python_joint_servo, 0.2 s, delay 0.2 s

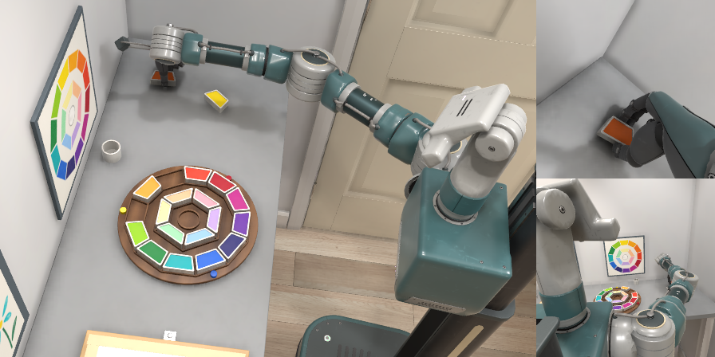R joints 85 35 -78 44 44 -91 86, 706 -423 20, 1 1 -100, 18 -98 -1, 30, tips 15 23 124, 24 67 126, 6 68 125, -10 40 63, -21 40 56. Torso joints 573. Base. Camera 359 693 1181, 2 -60 -80, -98 -19 11
arm.servo_j([1.484, 0.614, -1.360, 0.763, 0.764, -1.586, 1.507])
arm.gripper.move(0.030)
arm.move_thumb(0.015, 0.023, 0.124)
arm.move_index(0.024, 0.067, 0.126)
arm.move_middle(0.006, 0.068, 0.125)
arm.move_ring(-0.010, 0.040, 0.063)
arm.move_little(-0.021, 0.040, 0.056)
torso.move(0.573)
base.move(0.000, 0.000, 0.000)

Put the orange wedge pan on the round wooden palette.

arm.servo_j([1.517, 0.677, -1.359, 0.901, 0.789, -1.602, 1.436])
arm.gripper.move(0.015)
arm.move_thumb(0.017, 0.040, 0.120)
arm.move_index(0.023, 0.059, 0.124)
arm.move_middle(0.006, 0.060, 0.123)
arm.move_ring(-0.010, 0.040, 0.059)
arm.move_little(-0.021, 0.040, 0.053)
torso.move(0.572)
